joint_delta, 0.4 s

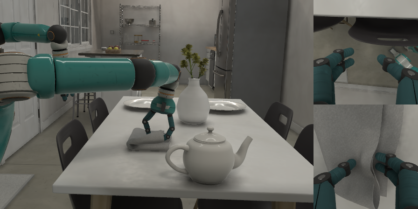R joints 113 46 -80 52 -75 88 -103, 643 -160 780, -14 14 -98, 68 -71 -20, 37, tips 0 -28 145, 12 26 147, -12 26 147. L joints 128 76 -80 120 -80 86 -64, 472 170 905, 14 0 -99, -73 -68 -11, 45, tips 0 31 146, 12 -31 147, -12 -31 147. Torso joints 340. Camera -246 -1051 1140, 69 70 -19, 71 -70 2

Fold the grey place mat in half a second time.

R500500500502500499501487t500506500i500493500m500492500 L500500500500500500500501t500500500i500500500m500500500
